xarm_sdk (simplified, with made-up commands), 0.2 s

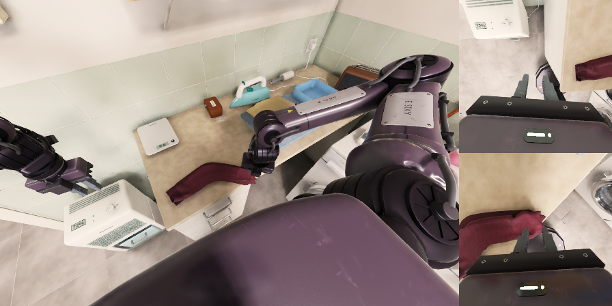R 339 -264 934, 19 -9 -98, -64 -77 -5, 28. L 481 260 1041, 0 0 -100, -9 -100 0, 28. Base. Camera 119 -35 1493, 51 -27 -82, -47 -88 0
right.set_servo_cartesian([339.0, -264.1, 934.0, -177.2, -11.8, -40.1])
right.set_gripper_position(213)
left.set_servo_cartesian([480.9, 260.0, 1040.8, 179.9, 0.0, -5.3])
left.set_gripper_position(220)
base.move(0.0, 0.0, 0.0)

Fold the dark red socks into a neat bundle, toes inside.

right.set_servo_cartesian([340.1, -265.0, 932.8, -177.2, -11.7, -39.3])
left.set_servo_cartesian([480.9, 260.1, 1040.8, 179.8, 0.0, -5.3])
base.move(-0.1, 0.0, 0.0)
